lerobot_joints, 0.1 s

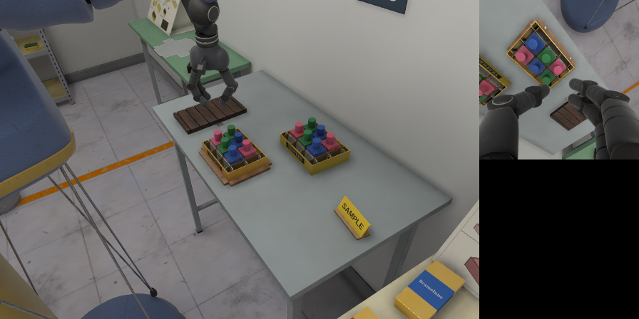R joints 91 28 -106 120 -71 -9 62, 602 -22 212, 3 9 -100, -49 87 6, 33, tips 0 -28 177, 15 27 178, -15 27 178. Torso joints 878. Base. Camera 39 -762 748, 50 58 -65, 71 -70 -8
{"j1.pos": 90.7, "j2.pos": 27.5, "j3.pos": -106.2, "j4.pos": 119.9, "j5.pos": -71.0, "j6.pos": -9.5, "j7.pos": 61.5, "grip.pos": 22, "thumb_x.pos": 0.0, "thumb_y.pos": -28.3, "thumb_z.pos": 176.9, "index_x.pos": 15.2, "index_y.pos": 26.8, "index_z.pos": 177.8, "middle_x.pos": -15.2, "middle_y.pos": 27.4, "middle_z.pos": 178.0, "t1.pos": 877.5, "forward.pos": 0.0, "left.pos": 0.0, "turn_left.pos": 0.0}

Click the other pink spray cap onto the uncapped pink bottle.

{"done": true}
